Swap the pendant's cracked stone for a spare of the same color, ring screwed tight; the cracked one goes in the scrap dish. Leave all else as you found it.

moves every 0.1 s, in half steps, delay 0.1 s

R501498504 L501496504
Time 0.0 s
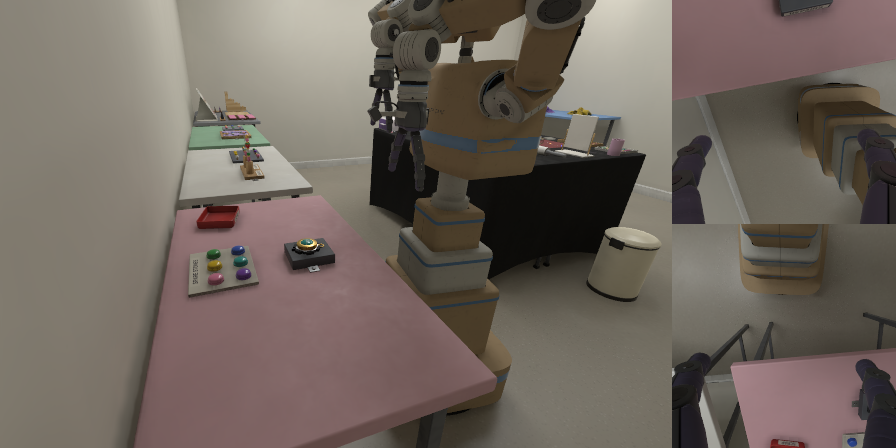C524 R535533512500600500520500402126t500426646i500574647e542457568 L538548428500600500480500598126t500575646i500426647e587467407

B502502502
B507506508
B514512516
B520519524
B526525531
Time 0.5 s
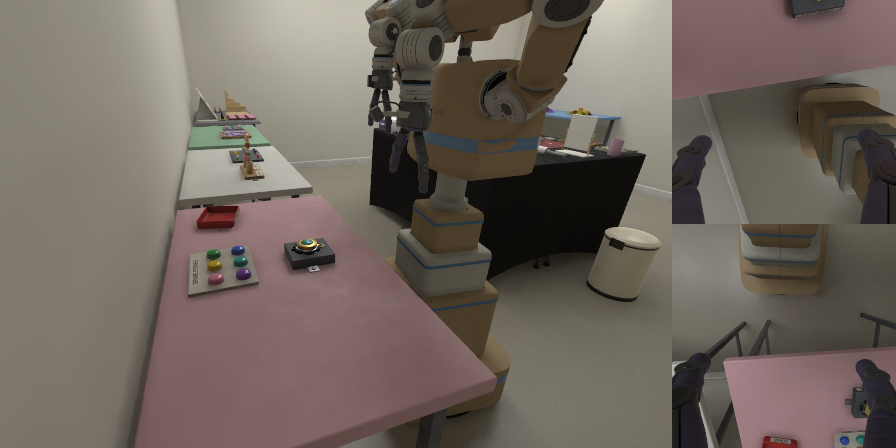C524 R532533503500600500524500403126t500426646i500574647e536457559 L538548420500600500476500597126t500575646i500426647e588467400

B532530537
B536534542
L503498501 B540538546
B542540549
B542541550
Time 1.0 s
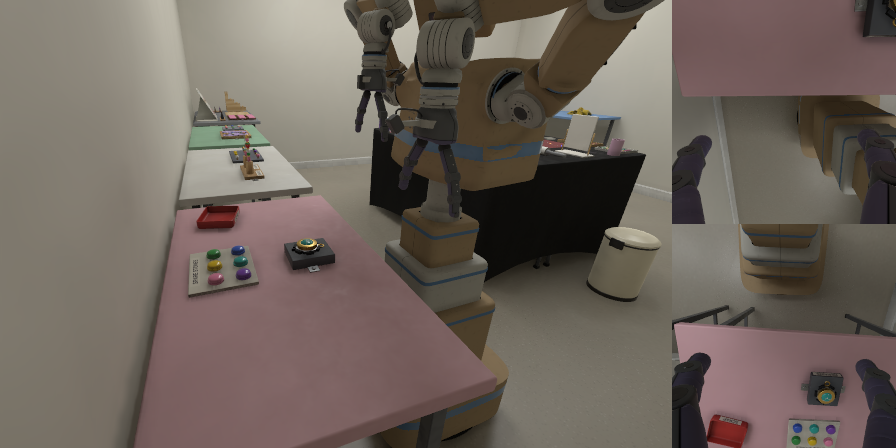C524 R522533468500600500540500408126t500426646i500574647e518457525 L542548387500600500460500592126t500575646i500426647e595467376

B542541551
B542540549
B540538547
B536534542
B531530536
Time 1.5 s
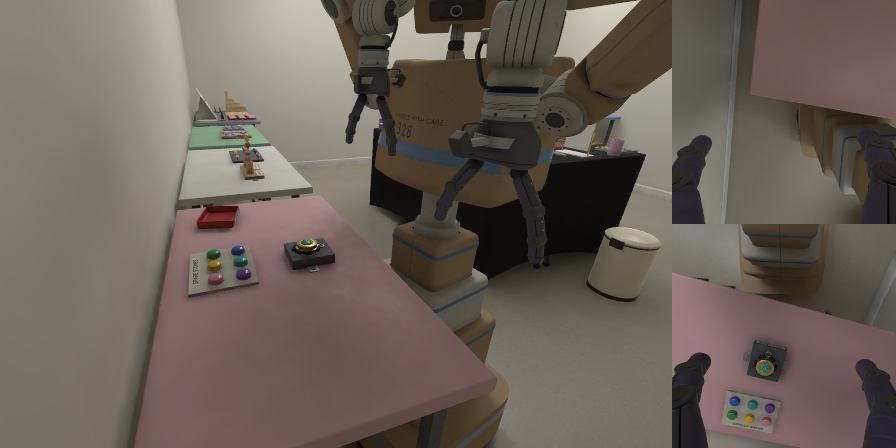C524 R519533429500600501556501417126t500426646i500574647e504457484 L554548352500600500444500583126t500575646i500426647e607467351

B526525531
B521520525
B514513517
B507506508
hold
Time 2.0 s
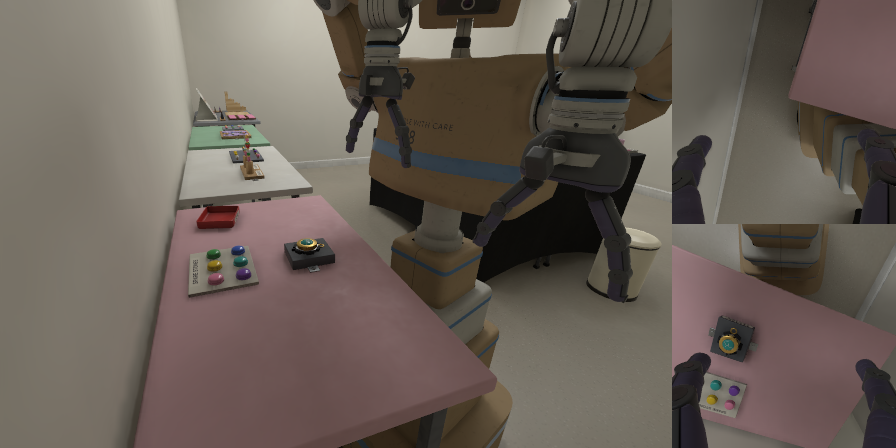C524 R520533411500600501562500422126t500426646i500574647e500456465 L561548338500600500438500578126t500575646i500426647e614467341

hold
hold
hold
R498500501
R481506505498508501500
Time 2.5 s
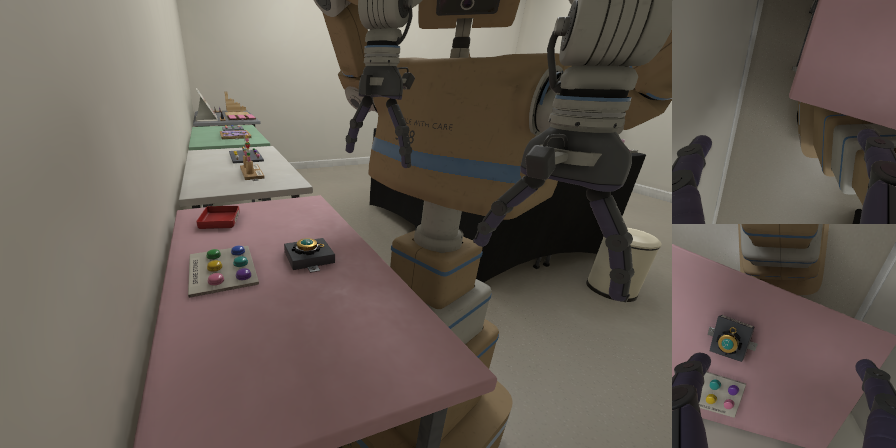C524 R520533411500600501562500422126t500426646i500574647e501457465 L561548338500600500438500578126t500575646i500426647e614467341

R442528510496524500500
R398560520496542500500
R373590537497558499500
R370612557500564500500e387570535
R396614570503558501500e406568541 L501496504
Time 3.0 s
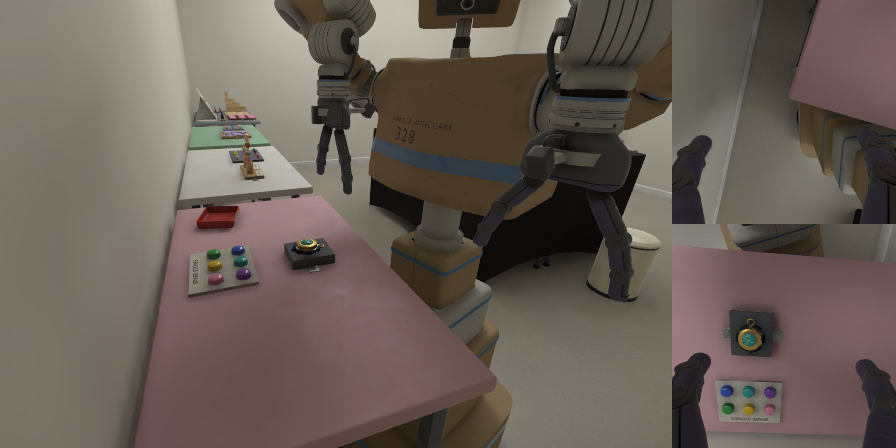C524 R493553419500600499524498403126t500426646i500574647e476469471 L560548338500600500438500578126t500575646i500426647e614467341

R432594567503544501500
R465554543503526501500
R488518520
hold
hold
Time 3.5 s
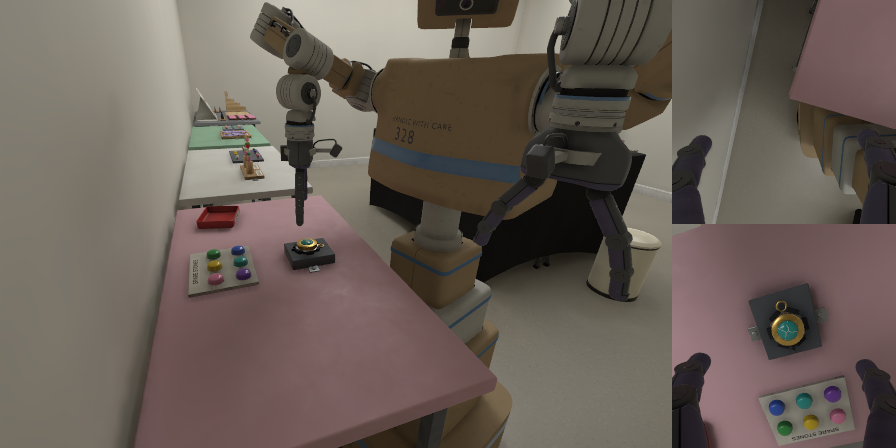C524 R483567429500600500502500400126t500426646i500574647e466477477 L561548338500600500438500578126t500575646i500426647e614467341

hold
hold
hold
R501496504
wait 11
Rt500501500i500499500
R504498500500506500500t500512500i500488500
R508502499500512500500
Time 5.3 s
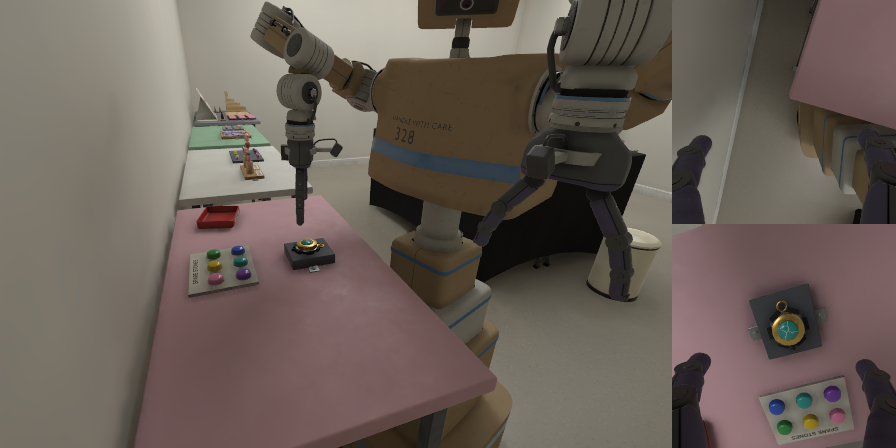C524 R483567429500600500502500400126t500427646i500573647e467477476 L561548338500600500438500578126t500575646i500426647e614467341

R510514498500516500500t500510499i500489499
R507524497498520501500t500507499i500490499
R506534498498520501500t500506500i500489500
R504540500499520498500t500506500i500488500
R503538503499522498500t500506500i500488498
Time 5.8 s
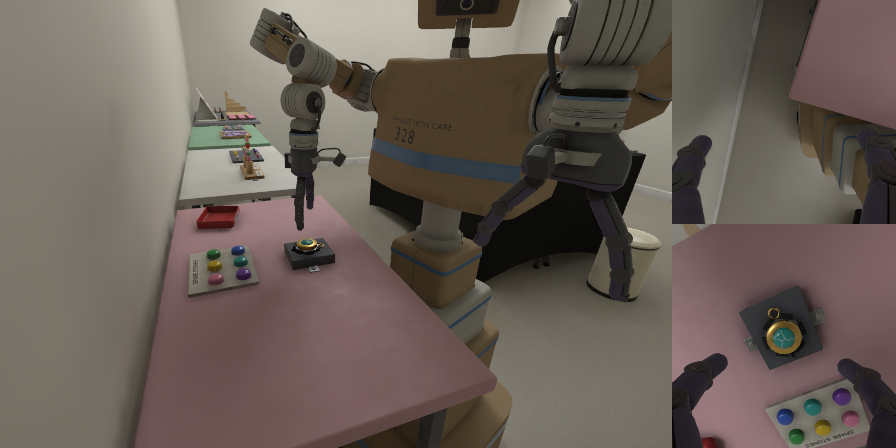C524 R485573427500600500485500401094t500443646i500553647e466483473 L561548338500600500438500578126t500575646i500426647e614467341

R503534503498522501500t500507500i500488494
R501528504498522501500t500508500i500487488
R501520502500520500500t500508499i500494493
R501512502500516500500t500508496i500496493
R501508502500512500500t500508493i500498496
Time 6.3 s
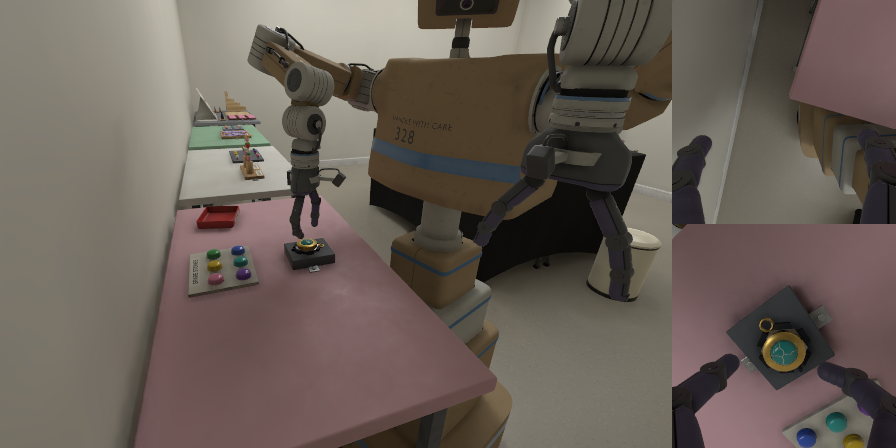C524 R485582427500600500466500406065t500454645i500536637e464489471 L561548338500600500438500578126t500575646i500426647e614467341

R500502504500508500500t500507492
Rt500505493i500499498
Rt500503495
R501498502t500502496
R501500502t500502498i500499499
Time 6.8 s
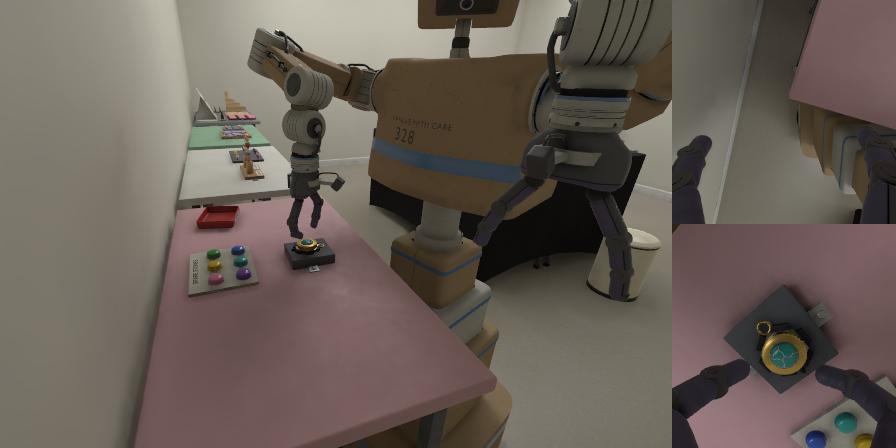C524 R485583427500600500461500408053t500464635i500533633e464490471 L561548338500600500438500578126t500575646i500426647e614467341

R501508502t500502502i500494498
R501516502t500500501i500501500
R501522502t500501498i500502501
R501526502
R501524502
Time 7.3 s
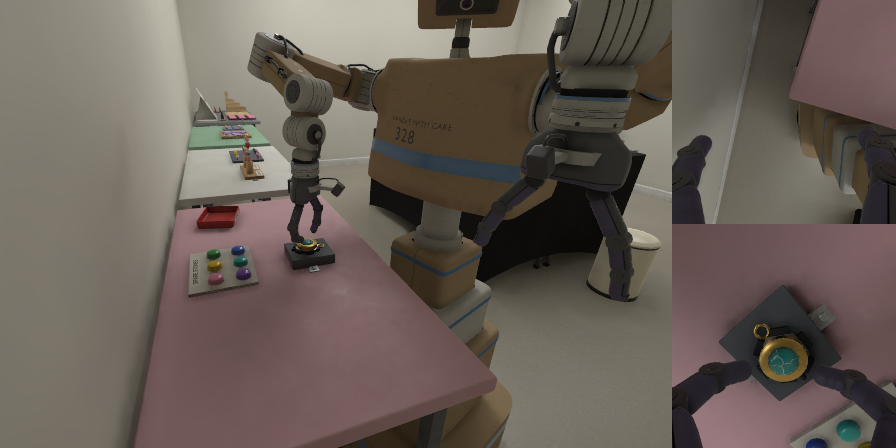C524 R485587427500600500461501408050t500466633i500533632e464494470 L561548338500600500438500578126t500575646i500426647e614467341

R501518502t500505497i500495498e503508492
R501510504i500495498
R501506504
Rt500497501i500494499
Rt500499501i500495498
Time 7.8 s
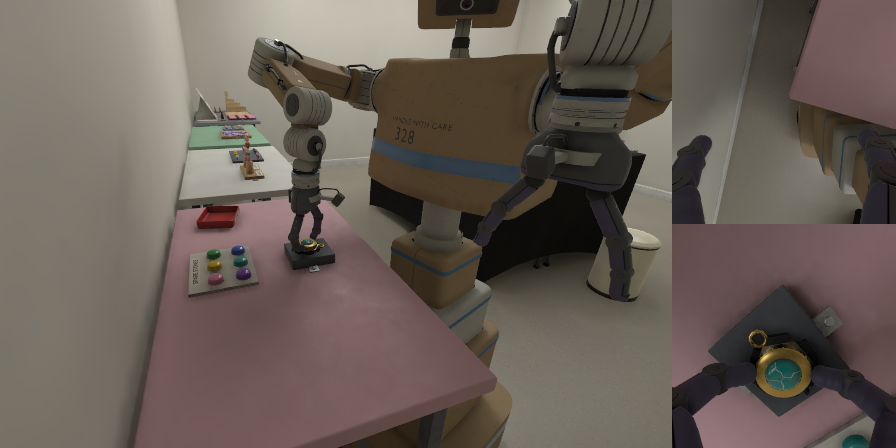C524 R485591427500600501461501408042t500470630i500529631e464495469 L561548338500600500438500578126t500575646i500426647e614467341

Rt500508498i500484493
Rt500517493i500475486
Rt500519492i500473485
Rt500520491i500470484
Rt500520490
R501498502498492501500
R501498502498480501500
R501498504500464500500
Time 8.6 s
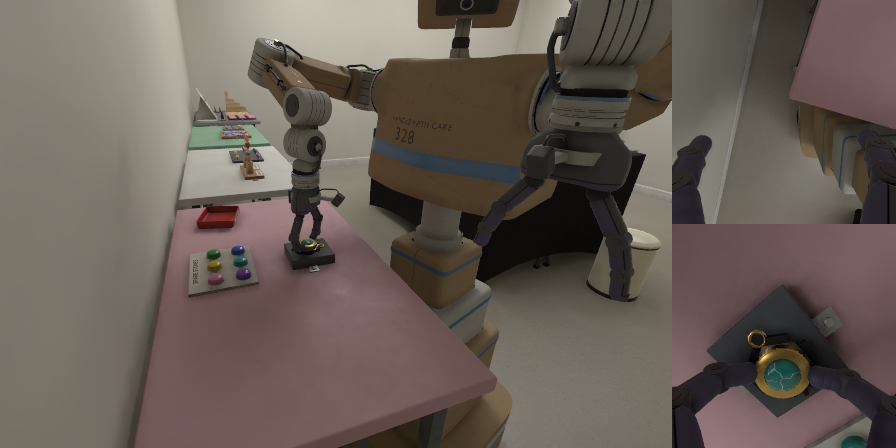C524 R485591427500600500466500406039t500471631i500526630e464495469 L561548338500600500438500578126t500575646i500426647e614467341

R501498504500450500500
R501498502500432500500
R501498502500418500500e507486495
R501498502500406500500
R501498502500398500500
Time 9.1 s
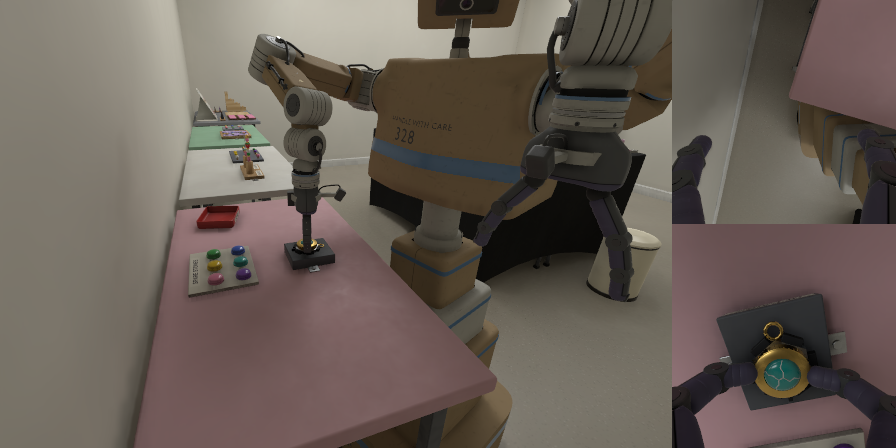C524 R485591427500600500524500403039t500471631i500526630e465492468 L561548338500600500438500578126t500575646i500426647e614467341

R501498502500392500500e512478493
R501498502500396500500
R501498502498396501500
R501498502498394501500
R500498500500392500500e515482490
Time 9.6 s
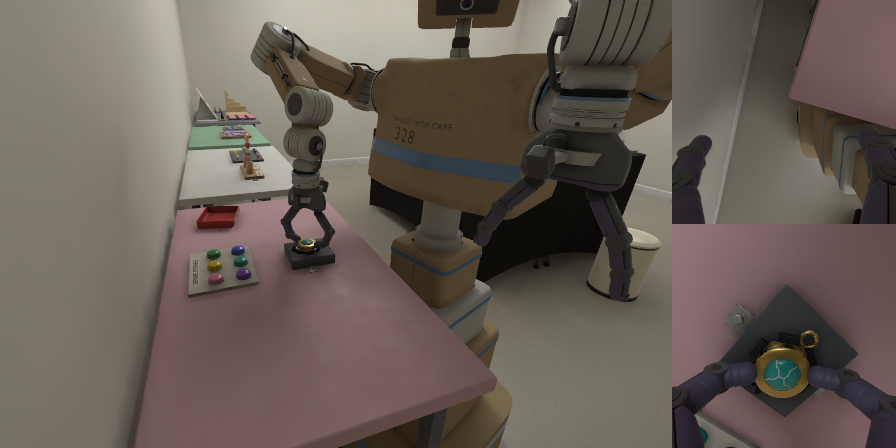C524 R485591427500600500594500467039t500471631i500526630e468487467 L561548338500600500438500578126t500575646i500426647e614467341

R500498500501392502500e512490491
R500498500498392501500
R500498500498392501500
R500498500500394500500e499504498
R502498499500394500500
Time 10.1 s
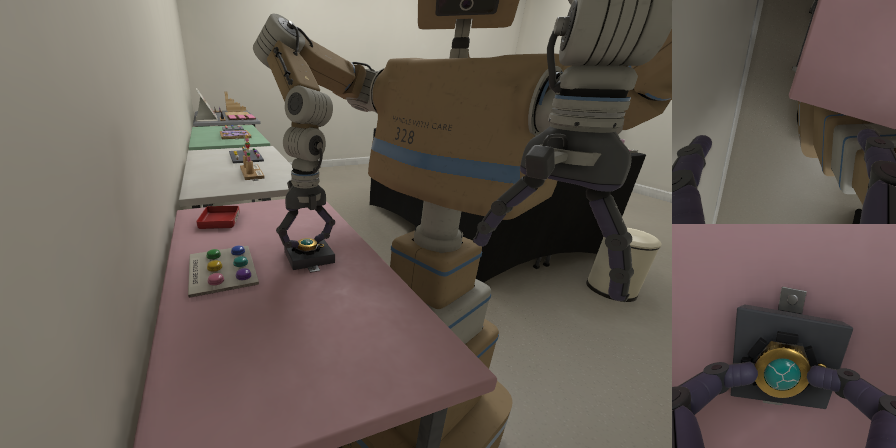C524 R485591428500600500578500563039t500471631i500526630e470485467 L560548338500600500438500578126t500575646i500426647e614467341

R502498499498396501500e499506498
R502498499498392501500
R502498499498392501500e497506499
R502498499498392501500
R503498501498392501500e499504498
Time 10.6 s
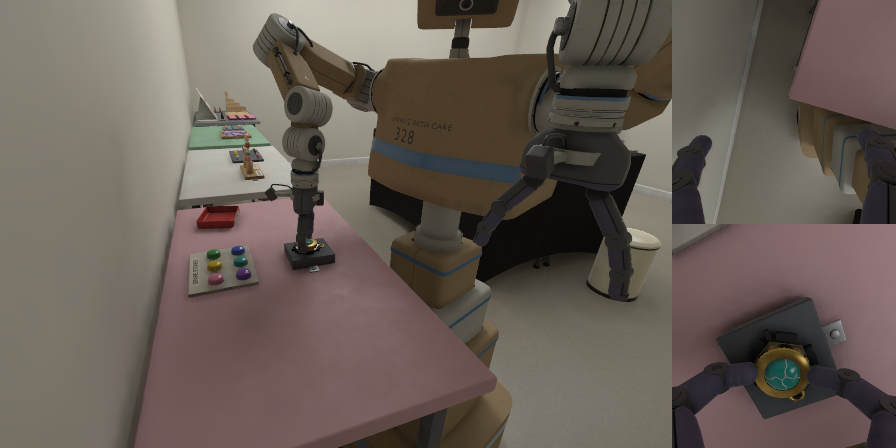C524 R485591428500600500489500599039t500471631i500526630e469485467 L560548338500600500438500578126t500575646i500426647e614467341

R504498500500394500500
R504498500500394500500e503502497
R503498501498394501500e496508501
R503498501497392499500
R503498503500396500500e499504498
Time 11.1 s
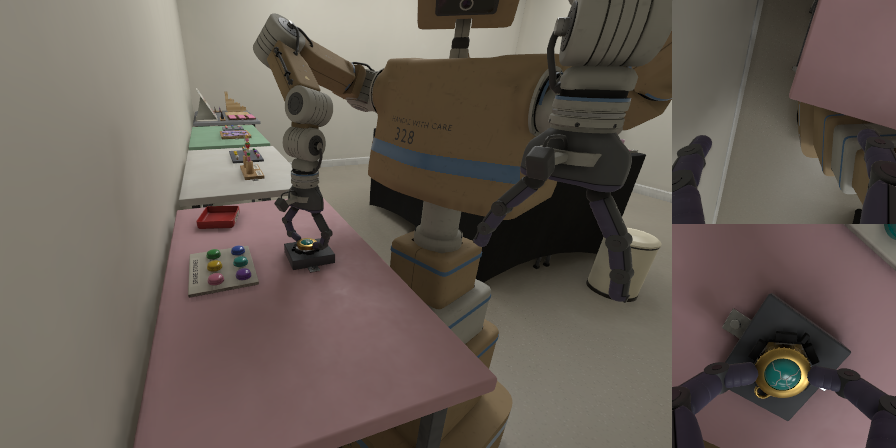C524 R485591427500600500410500544039t500471631i500526630e470484467 L561548338500600500438500578126t500575646i500426647e614467341

R503498503500408500500
R503498503499420498500t500515493i500476488
R503498503500438500500t500505498i500491497
R503496503500460500500t500499500i500501500
R501496504499488498500t500496500i500503500
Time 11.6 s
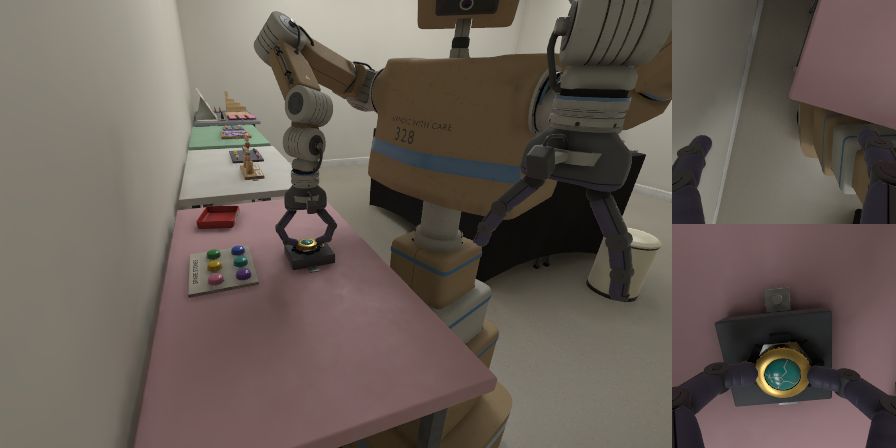C524 R485591427499600500404499472039t500471631i500527631e471483466 L561548338500600500438500578126t500575646i500426647e614467341

R501496504499514498500t500494501i500504500
R501496502500538500500t500495502i500506502
R501496502500558500500t500498501
R499498503500576500500t500501500i500502501
R500498504500586500500
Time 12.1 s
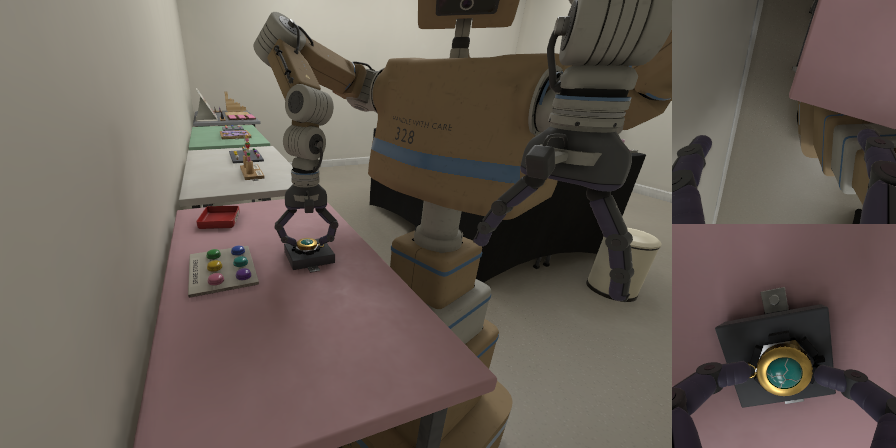C524 R485590427500600500400500502052t500465632i500534632e469485467 L561548338500600500438500578126t500575646i500426647e614467341

R501498504500594500500
R501498504500602500500
R501498502500604500500
R501498502500608500500
R501498504500606500500e493514503
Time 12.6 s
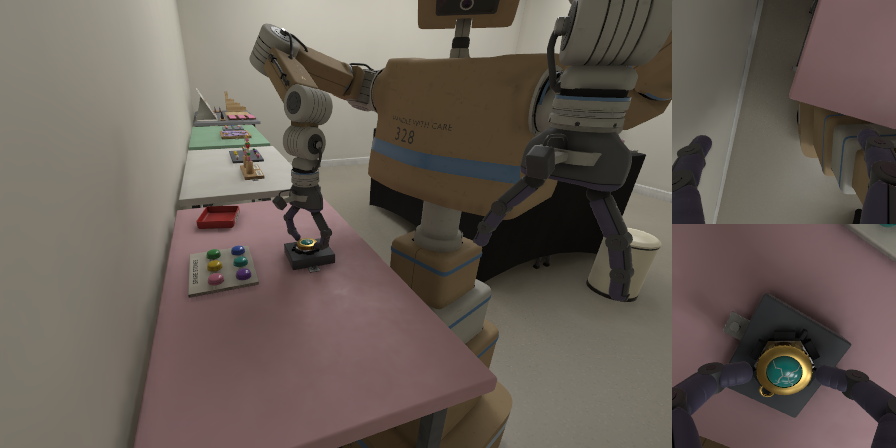C524 R485590427500600500442500582050t500466632i500533632e466491469 L561548338500600500438500578126t500575646i500426647e614467341

R501498504500604500500
R501498502500606500500
R501498502500606500500
R501498502500606500500
R501498502500604500500
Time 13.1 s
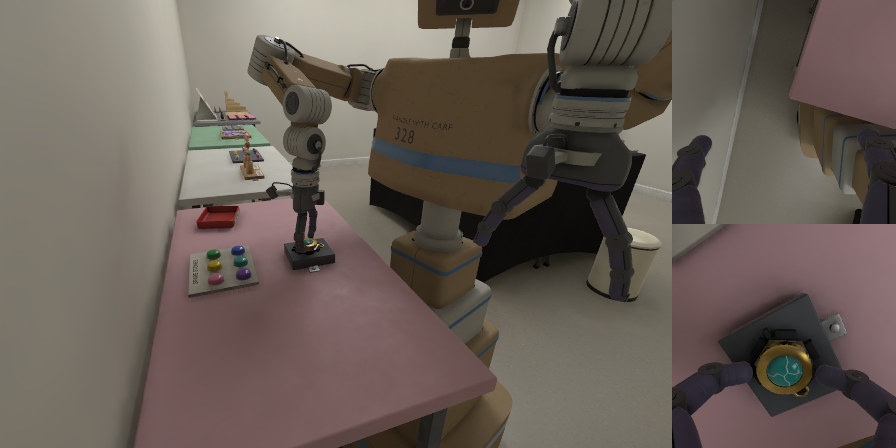C524 R485591427500600500537500593050t500466632i500533632e463495470 L561548338500600500438500578126t500575646i500426647e614467341

R501498502500604500500e499512498
R501498504500602500500
R503498503500604500500e501502497
R501498502500604500500
R501496502500604500500e501504497
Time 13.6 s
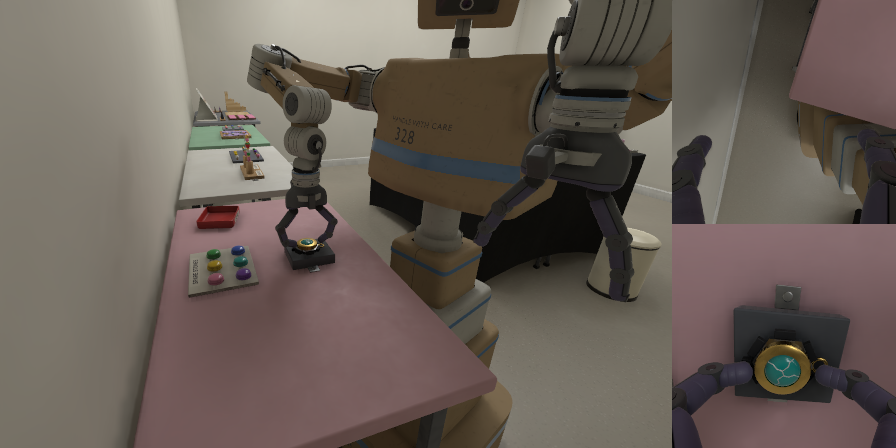C524 R485591427500600500598500519050t500466632i500533632e463498470 L561548338500600500438500578126t500575646i500426647e614467341

R499498503500602500500e505492496
R499498503500594500500
R501500504500578500500t500505498i500495498
R501500504499562498500
R501502502499542498500t500504499
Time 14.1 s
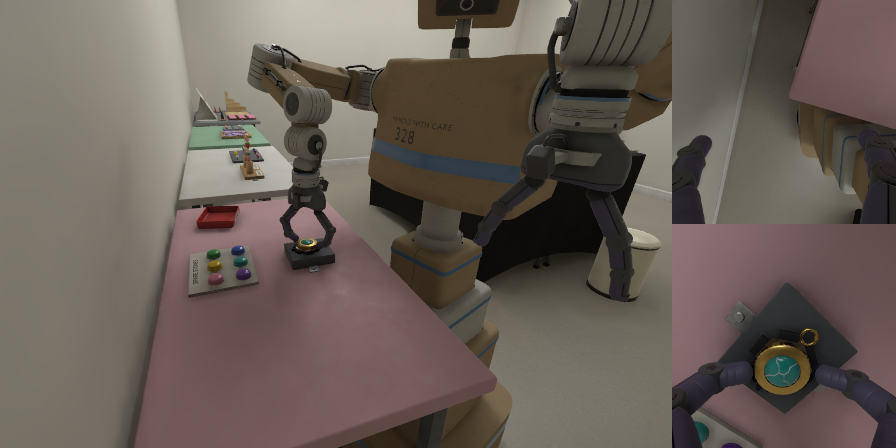C524 R485591427500600500579500439046t500469631i500531631e463499470 L561548338500600500438500578126t500575646i500426647e614467341

R501500502500524500500t500497501i500495500e501498497
R501498502500512500500i500495500
R501498502500506500500t500507498i500495498
Rt500516494i500485493
Rt500522490i500475486
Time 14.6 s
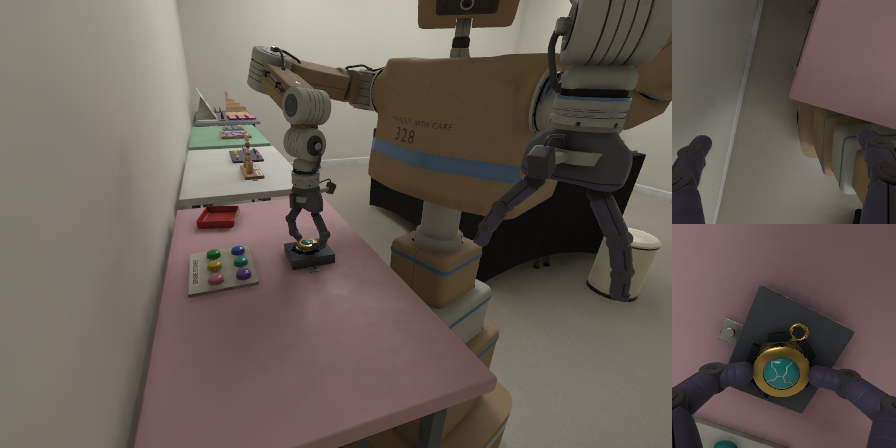C524 R485591427500600501567500426040t500470630i500527630e463498470 L561548338500600500438500578126t500575646i500426647e614467341

Rt500522490i500472484
R501498502498496501500t500521490i500473485
R503498501498480501500t500519491i500475487
R503498501500460500500t500518492i500476488e503492497
R503498501500440500500t500517492i500478489
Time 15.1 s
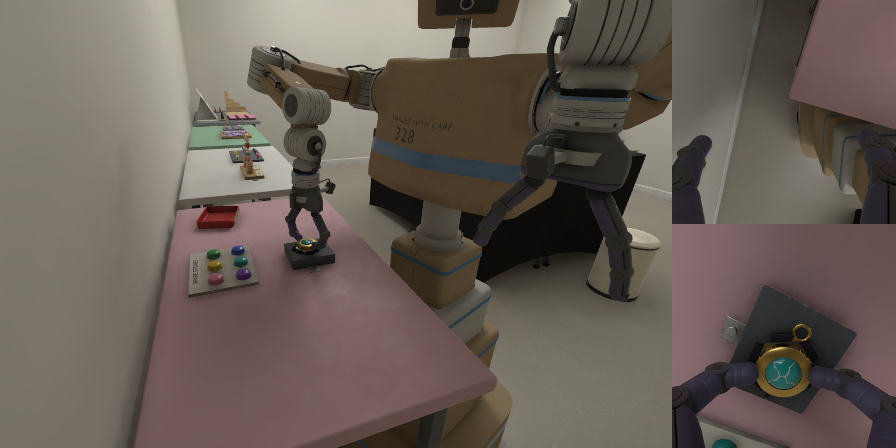C524 R485591427500600500575500434039t500471630i500527630e463497470 L561548338500600500438500578126t500575646i500426647e614467341

R503498501500424500500t500517493i500478490
R501498502500412500500t500516493e509480495
R501498502500402500500i500479490
R503498501500400500500
R503498501500400500500
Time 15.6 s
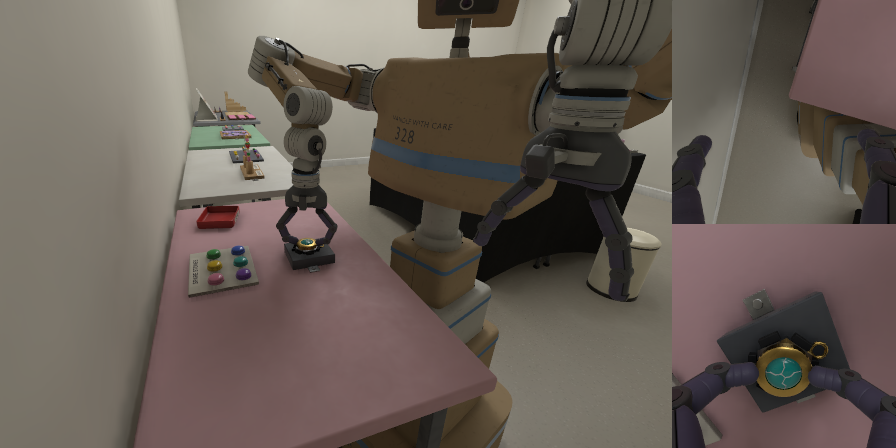C524 R485591427500600500600500505039t500472631i500527630e465493469 L561548338500600500438500578126t500575646i500426647e614467341

R501498502500398500500
R501498502500400500500
R503498501500400500500e510482494
R501498502500400500500t500515493i500480491
R501498502500398500500
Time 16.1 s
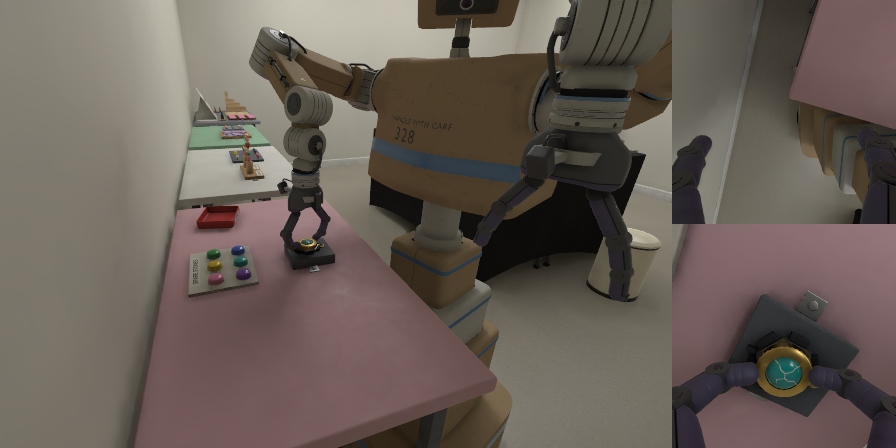C524 R485591427500600500554500584039t500472631i500527630e467488468 L561548338500600500438500578126t500575646i500426647e614467341

R501498502500400500500
R501498502500402500500e514482492
R501498504500400500500
R501498504500400500500e505496496
R501498502500398500500
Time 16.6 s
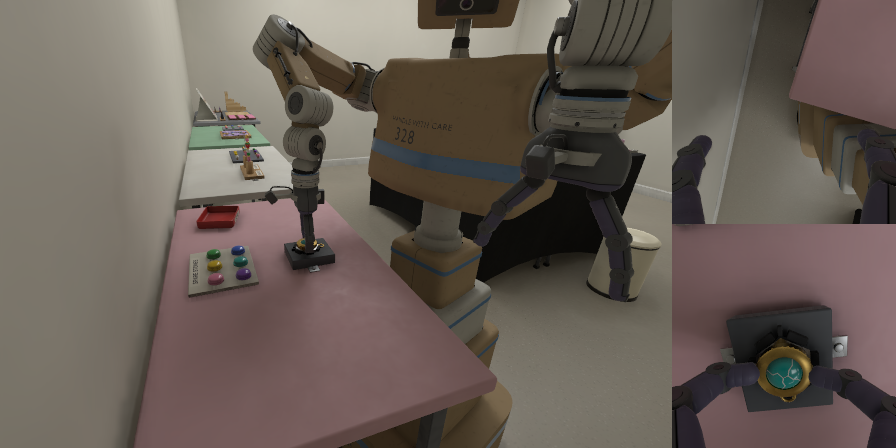C524 R485591427500600500463500593039t500472631i500527630e470485466 L561548338500600500438500578126t500575646i500426647e614467341

R501498502498402501500e498502501
R501498502498402501500e496506501
R501498502500400500500
R501498502500402500500e499504498
R501498502500412500500
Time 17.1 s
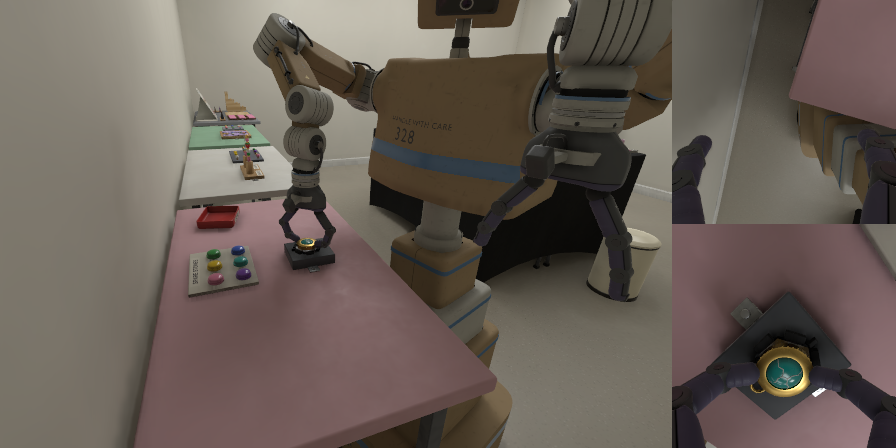C524 R485591427500600500403500524039t500472631i500528630e470484466 L561548338500600500438500578126t500575646i500426647e614467341

R501498502500426500500t500511495i500483493
R501498502500442500500t500504498i500494498
R501496502500462500500t500499500i500501500
R501496502500488500500t500497500i500503500
R501496502500514500500t500495501i500505502
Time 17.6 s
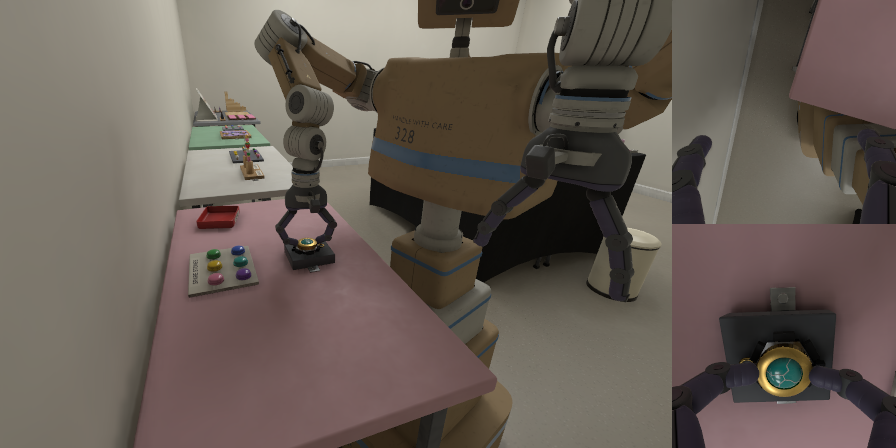C524 R485591427500600500404500470041t500471631i500529631e471483466 L561548338500600500438500578126t500575646i500426647e614467341

R499496503500538500500t500495501i500505502
R499496503500558500500t500497501i500503501
R501498504500574500500i500501500
R501498504500588500500
R501498502498598501500
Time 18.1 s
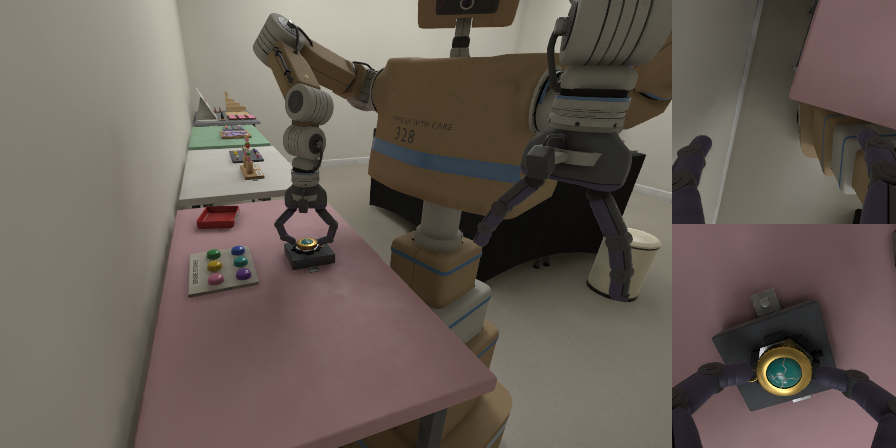C524 R485590427500600500402500520050t500466632i500533632e469486467 L561548338500600500438500578126t500575646i500426647e614467341

R501498504498604501500
R501498504500606500500
R501498504500604500500
R501498504500606500500e493516503
R501498502500602500500
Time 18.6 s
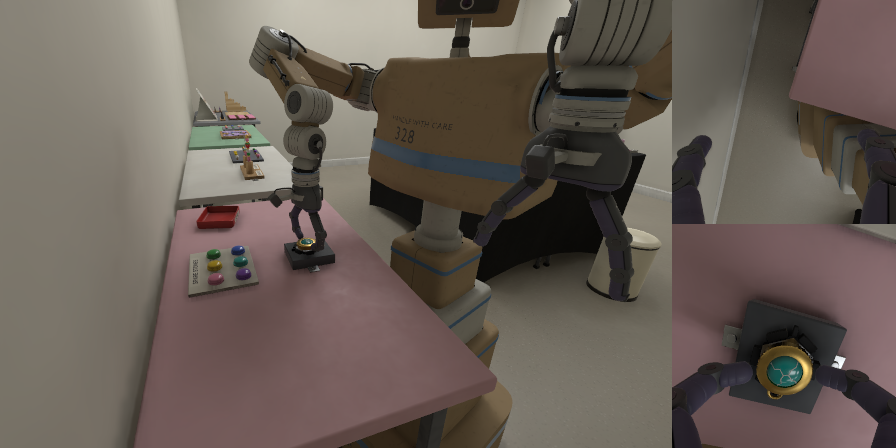C524 R485590427500600500463500593050t500466632i500533632e465491469 L561548338500600500438500578126t500575646i500426647e614467341

R501498502500604500500
R501498502500606500500
R501498502500604500500
R501498502500606500500e497514499
R501498504498606501500
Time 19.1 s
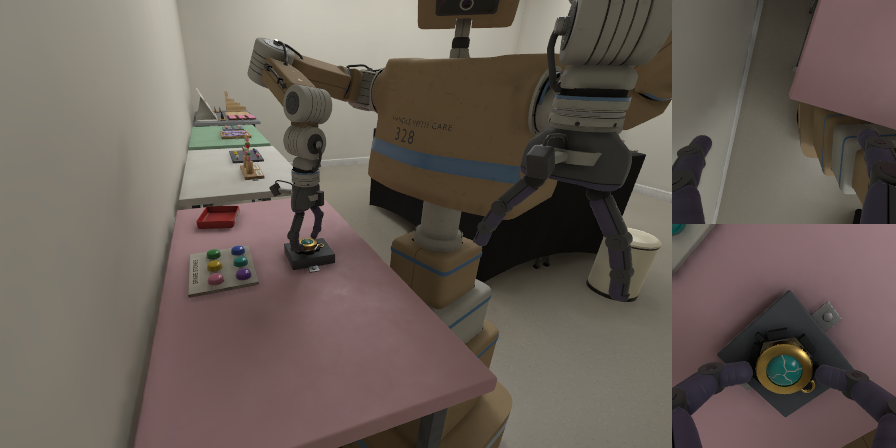C524 R485590427500600500557500582050t500466632i500533632e463496470 L561548338500600500438500578126t500575646i500426647e614467341

R501498504498606501500
R501498502500606500500e501502497
R501498502500606500500
R501496502500604500500e498500501
R501498502499604498500e502492499
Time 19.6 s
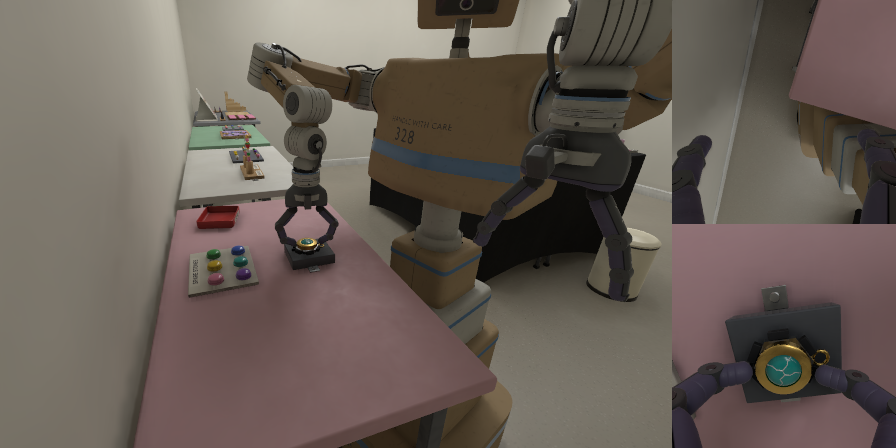C524 R485590427500600500600500497050t500466632i500533632e463497470 L561548338500600500438500578126t500575646i500426647e614467341

R501498502500594500500
R501500504500580500500t500505498i500495498
R501502502500560500500
R499500503500542500500t500500499e503500497
R501498502500526500500t500498501i500495500
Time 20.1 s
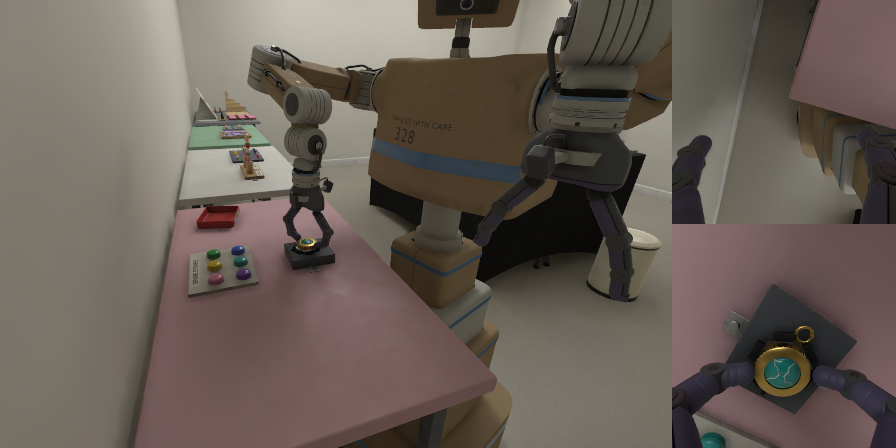C524 R485591427500600501571501430044t500469630i500530630e463498470 L560548338500600500438500578126t500575646i500426647e614467341

R501498504500512500500t500500501i500497499e502488499
R501498504499506498500t500507498i500489496
Rt500513495i500482492
Rt500513495i500481492
Rt500513495
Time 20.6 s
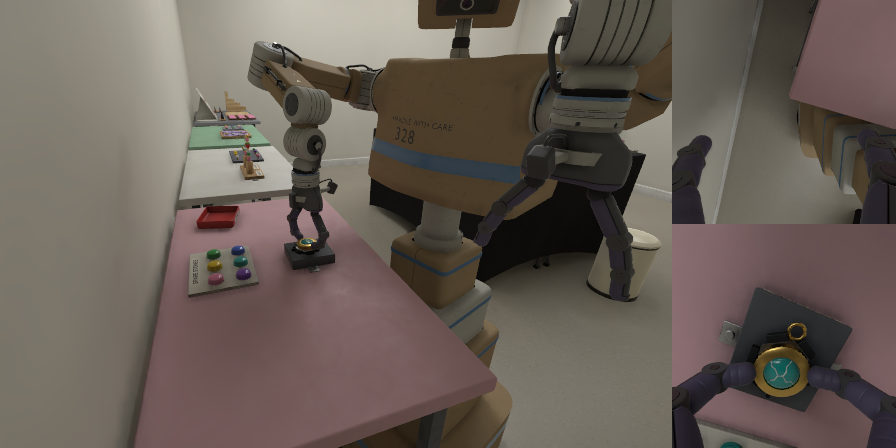C524 R485591427501600500564500423040t500470630i500526630e463496470 L561548338500600500438500578126t500575646i500426647e614467341

R499498503499496503500t500509497i500487496
R499498503499478503500t500507497i500490497
R499498503500458500500t500508497i500489497
R499498503500438500500t500509496i500486495
R501498502500420500500t500510496i500484494
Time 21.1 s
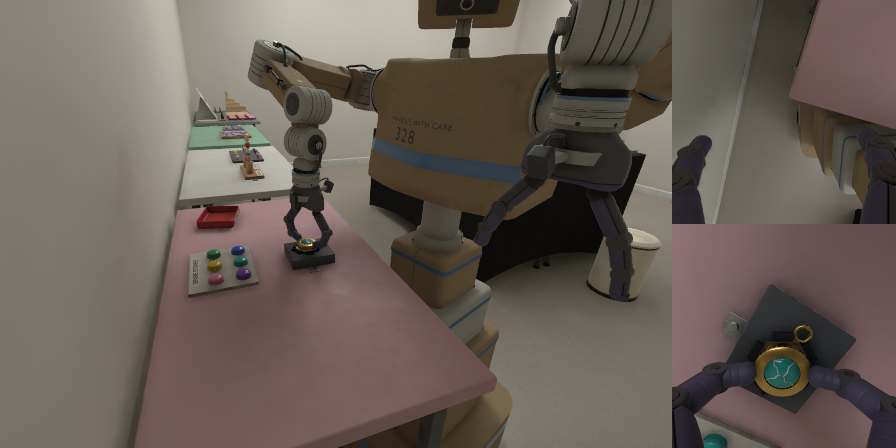C524 R485591427500600500584500445040t500470631i500526630e464495469 L561548338500600500438500578126t500575646i500426647e614467341

R501496502500406500500t500512495i500482493e509480495
R499496503500398500500t500513494i500480491
R501496502500394500500t500514494i500478490
R501496502498394501500
R501496502498396501500e512480493
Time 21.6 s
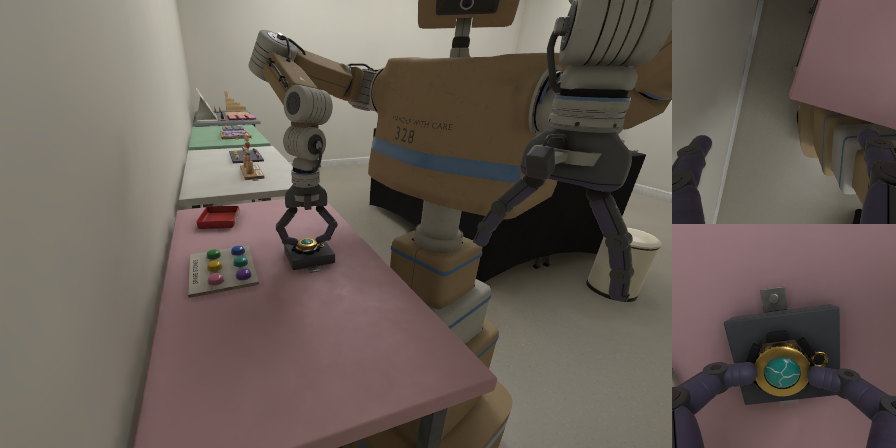C524 R485591427500600500594499535040t500470631i500526630e465491469 L561548338500600500438500578126t500575646i500426647e614467341

R500496500498394501500
R500496500500394500500
R500496500500394500500
R500496500498394501500e516480492
R502496499498394501500
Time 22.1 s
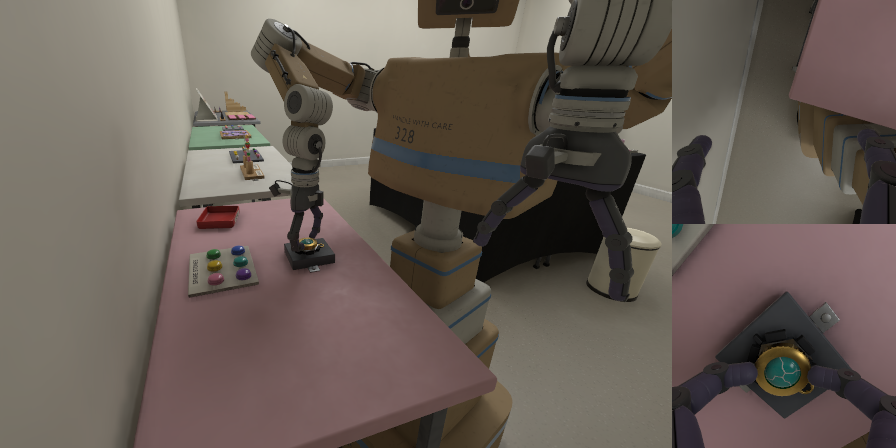C524 R485590428500600501521499598040t500470631i500527631e469485467 L561548338500600500438500578126t500575646i500426647e614467341

R502496499498394501500e505498496
R502496499498392501500
R503496501498394501500e500500500
R503496501500394500500
R503498501500394500500e501502497
